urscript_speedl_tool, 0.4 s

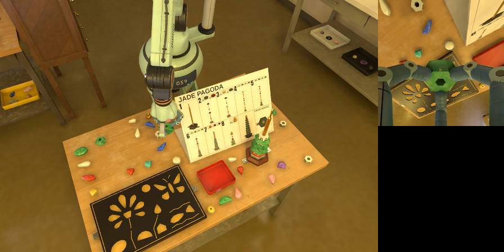R -96 813 612, -1 100 -1, 79 0 -61, 30, tips 0 -24 132, 20 11 132, -21 12 132. Base. Camera 1029, -1 79 61, 100 2 0

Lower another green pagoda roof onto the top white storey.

speedl(in_tool([0.110, 0.250, -0.110, 0.00, 0.00, -0.05]), a=5)
rq_move(227)
set_thumb([0.000, 0.000, 0.000])
set_index([0.000, 0.000, 0.000])
set_middle([0.000, -0.003, 0.001])
set_base([0.000, 0.000, 0.000])
